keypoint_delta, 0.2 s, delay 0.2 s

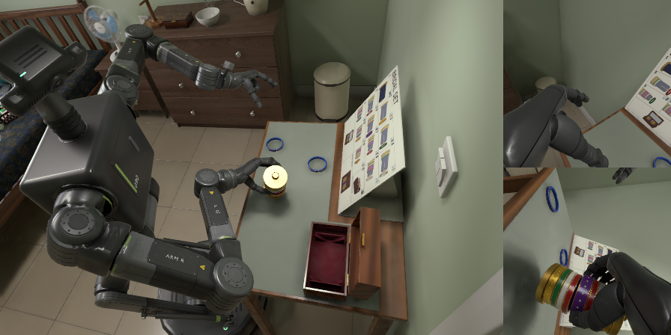R -82 807 609, 75 64 -14, 38 -25 89, 61, tips 17 8 125, 21 84 125, 4 84 125, -13 81 121, -27 84 110. L -78 712 928, 61 74 -29, -50 8 -86, 95, tips 15 8 124, 24 -101 126, 6 -102 125, -10 -40 66, -21 -39 60. Camera 915, -14 76 63, 98 18 0

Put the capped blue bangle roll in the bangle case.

R532479443467533532480523484t498538492i499478497m500487498r500496500l500500500 L500500500502500504497500496t500500500i500500500m500500500r500500500l500500500
